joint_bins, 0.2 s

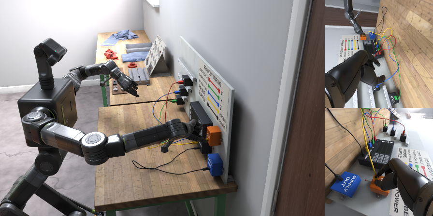R joints 91 33 -82 54 128 -47 -117, 721 -162 184, 79 17 -59, -21 98 0, 0, tips 13 35 125, 17 56 127, 7 45 62, -10 43 56, -22 42 51. L joints 133 104 -113 139 -96 53 135, 375 329 191, 67 24 -70, -34 94 0, 20, tips 15 -22 124, 15 -71 125, 7 -44 74, -10 -41 66, -21 -39 60. Torso joints 294. Base. Camera 598 -1307 908, -4 89 -44, 100 3 -3

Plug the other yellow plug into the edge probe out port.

128 128 128 128 128 128 128 0 125 109 135 126 147 135 128 128 128 128 128 128 128 128 128 128 128 128 128 128 128 128 52 128 128 128 128 128 128 128 128 128 128 128 128 128 128 128 128 128 128 128
